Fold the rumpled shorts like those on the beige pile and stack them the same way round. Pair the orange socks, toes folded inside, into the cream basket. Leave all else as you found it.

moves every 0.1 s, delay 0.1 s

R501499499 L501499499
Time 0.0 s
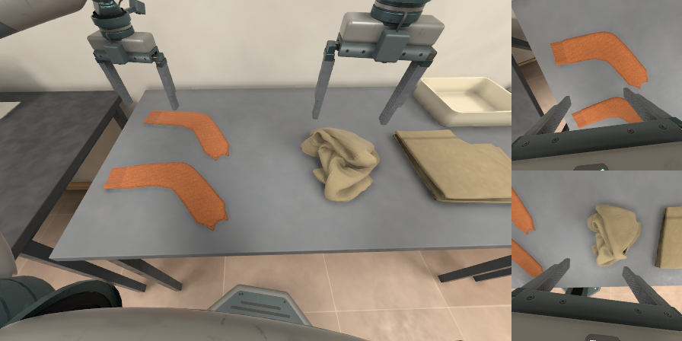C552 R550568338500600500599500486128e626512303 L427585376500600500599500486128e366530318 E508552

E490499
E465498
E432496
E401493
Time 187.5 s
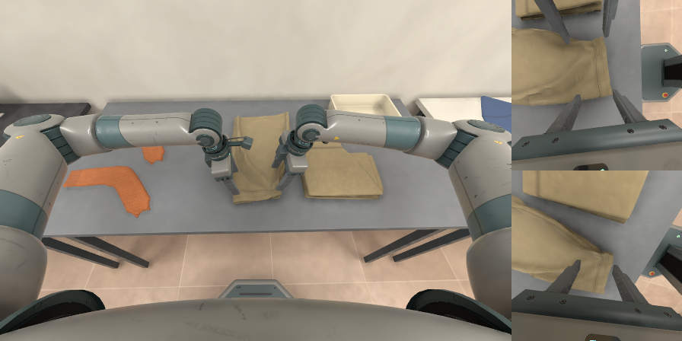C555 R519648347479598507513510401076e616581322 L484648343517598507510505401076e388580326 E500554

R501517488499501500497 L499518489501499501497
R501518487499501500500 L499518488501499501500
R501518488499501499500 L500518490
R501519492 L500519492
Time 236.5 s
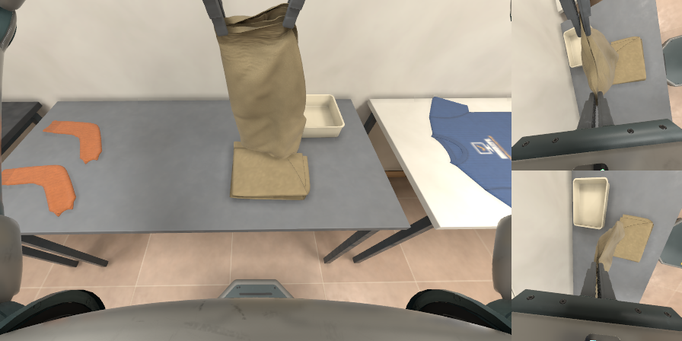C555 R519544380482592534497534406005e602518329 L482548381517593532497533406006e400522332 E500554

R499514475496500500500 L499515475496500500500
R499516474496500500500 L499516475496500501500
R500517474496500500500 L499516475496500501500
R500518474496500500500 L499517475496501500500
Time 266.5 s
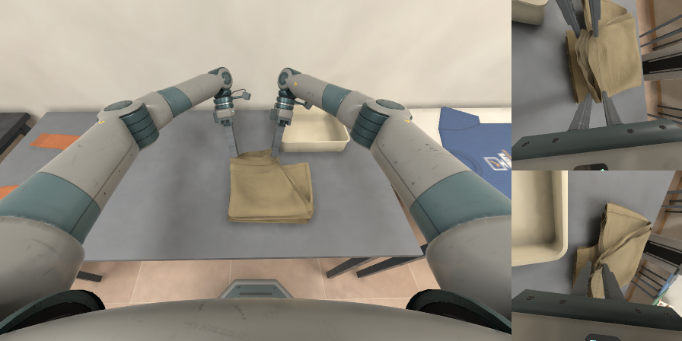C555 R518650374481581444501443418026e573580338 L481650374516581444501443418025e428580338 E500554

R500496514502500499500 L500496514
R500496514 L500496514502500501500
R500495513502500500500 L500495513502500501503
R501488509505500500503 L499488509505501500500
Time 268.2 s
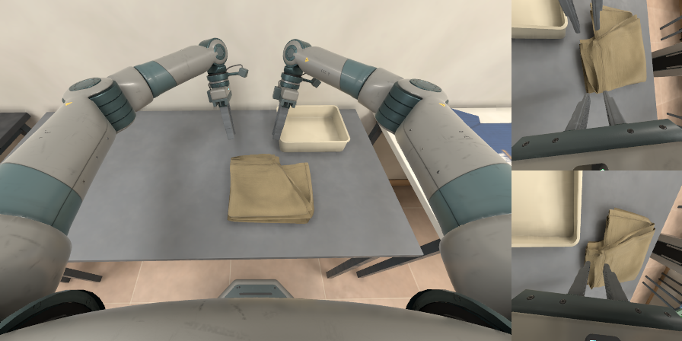C555 R519634383480591463499462408032e583569339 L479634384515591462500462408032e418568339 E500554

R502499497503496499503 L496499505502493501500
R504499496505493499504 L492499512504485502503
R505499495507491499500 L488499516505479503500
R505499495507491499500 L487499517504477503500
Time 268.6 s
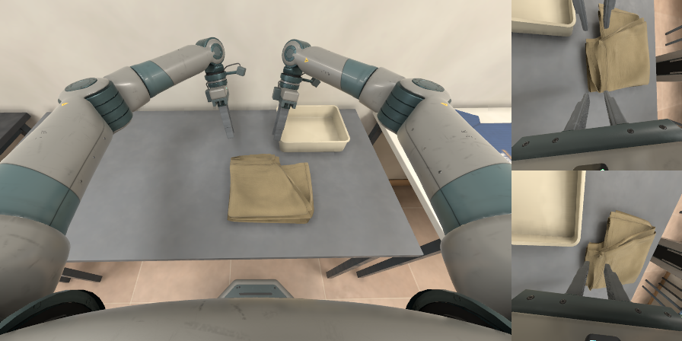C555 R520634382483592465504465406036e584568339 L477634386517593466510464407035e417568339 E500554

R505499495507491499500 L487499517504477503500
R506499495507491499504 L487500518504477504504
R506500495507490500500 L486500519505477504500e490496498
R506499496507490500500 L487499519505477504500e491495498
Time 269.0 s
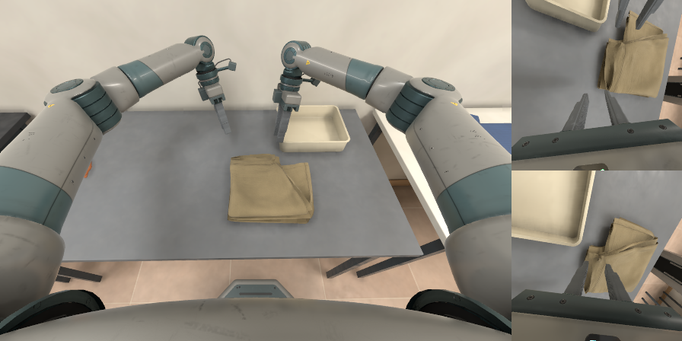C555 R522634381487595472514473405040e588567338 L473634393521595476537470412039e411568338 E500554

R505499495507490499500 L486498519505477503500e491494499
R506499495508491499504 L487498518505477503503
R506499495508491499500 L486498518504477503500
R506499496507491499500 L486499518504477504500
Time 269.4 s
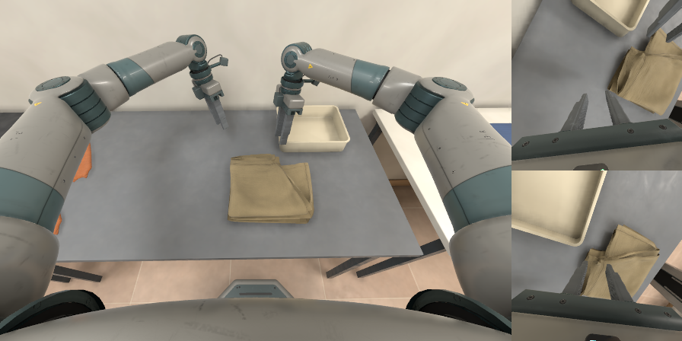C555 R524635380491597479525482405044e593566337 L468634400522597488561476424042e406566337 E500554

R505499496507490499500 L486499518504477504500
R505499496507490499504 L486499518505477504504
R505499495507490499500 L485499518505477503500
R505498495507491499500 L485499518505477503500
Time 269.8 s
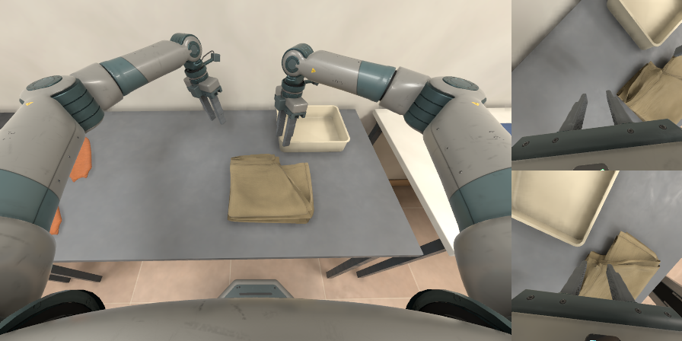C555 R525635379494599487536490407048e596566336 L463634406520598498581483443046e404565336 E500554

R505498495507491500500 L485498518505477503500
R505499496507491500504 L485498518505477504503
R505499496507490499500 L485498518504477504500
R505499496507490499500 L485499518504477504500
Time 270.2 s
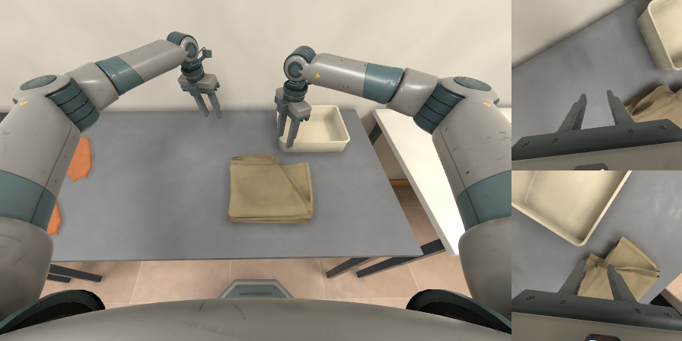C555 R527634378496600495546497411052e601565334 L458634413515599509594489467049e402564335 E500554

R505498495507490499500 L485499518505477504500e507496503
R505499495507491499500 L485498517505478503500e507495504
R503499496505494499500 L490498511504485502500
R502499498 L495498505502492501503
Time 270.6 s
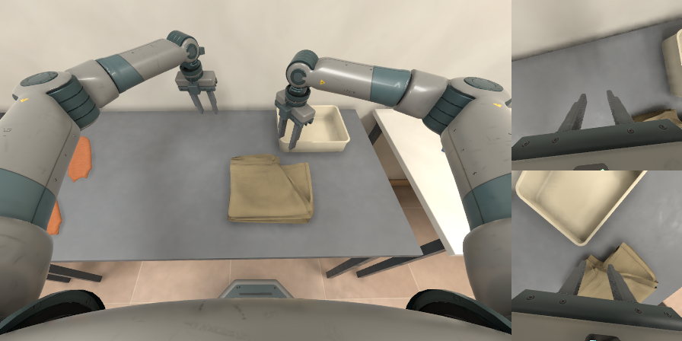C555 R529634377497600503556504417052e604564333 L453634420507598517600494493049e403563336 E500554

hold
hold
hold
hold
hold
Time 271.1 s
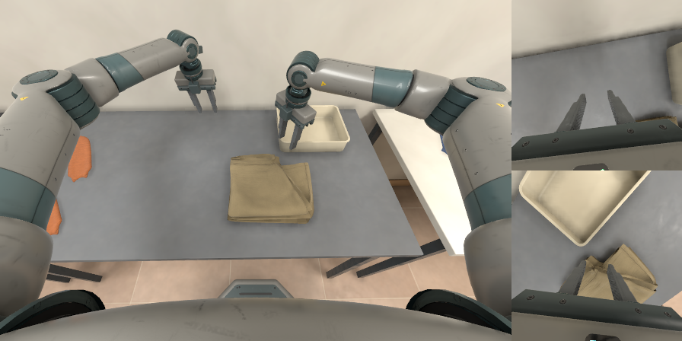C555 R529634377498600504557505418052e605564332 L452634421506598518600495497052e403562336 E500554

hold
B500501500
B500505500
B499510499
B498516499
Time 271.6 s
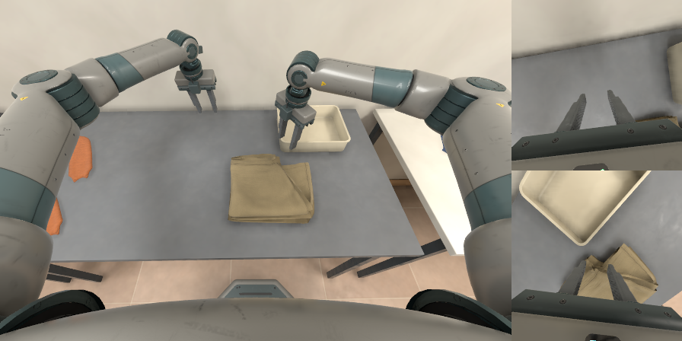C555 R529634377497600504557505418052e605564332 L452634421506598518600495497052e402562336 E500554

B498522499
B498527499
B497531498
B497536498
